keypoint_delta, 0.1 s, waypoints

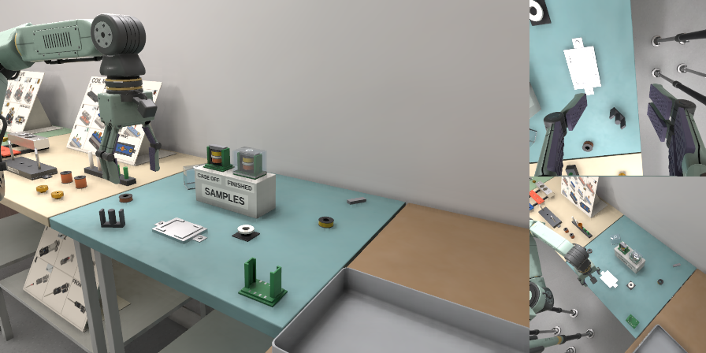R -256 235 737, 0 100 0, -68 0 -73, 80. Base. Camera 397, 0 32 95, 100 0 0

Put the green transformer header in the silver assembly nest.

R524505482488499511516501490
